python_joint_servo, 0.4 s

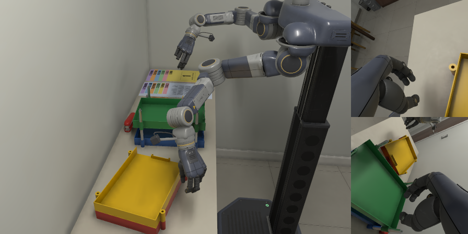R joints 66 89 -89 99 116 -53 -75, 497 -188 334, 41 6 -91, -2 100 5, 28, tips 15 25 124, 23 69 125, 7 69 125, -10 40 66, -22 39 60. L joints -16 70 97 80 -95 -67 65, 421 463 155, 11 -14 -98, 56 -81 18, 26, tips 15 -26 124, 24 -67 125, 6 -67 125, -10 -40 66, -21 -39 60. Torso joints 754. Base. Camera 383 1202 868, 9 -85 -52, -99 -10 0
right.servo_j([1.157, 1.545, -1.551, 1.733, 2.028, -0.923, -1.311])
right.gripper.move(0.028)
right.move_thumb(0.015, 0.025, 0.124)
right.move_index(0.023, 0.069, 0.125)
right.move_middle(0.007, 0.069, 0.125)
right.move_ring(-0.010, 0.040, 0.066)
right.move_little(-0.022, 0.039, 0.060)
left.servo_j([-0.284, 1.220, 1.687, 1.397, -1.664, -1.169, 1.140])
left.gripper.move(0.026)
left.move_thumb(0.015, -0.026, 0.124)
left.move_index(0.024, -0.067, 0.125)
left.move_middle(0.006, -0.067, 0.125)
left.move_ring(-0.010, -0.040, 0.066)
left.move_little(-0.021, -0.039, 0.060)
torso.move(0.754)
base.move(0.000, 0.000, 0.000)

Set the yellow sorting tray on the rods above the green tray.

right.servo_j([1.156, 1.539, -1.546, 1.730, 2.029, -0.927, -1.324])
right.gripper.move(0.029)
right.move_little(-0.021, 0.039, 0.060)
left.servo_j([-0.248, 1.233, 1.690, 1.268, -1.680, -1.310, 1.500])
left.move_thumb(0.015, -0.026, 0.125)
left.move_index(0.024, -0.068, 0.125)
left.move_ring(-0.010, -0.040, 0.067)
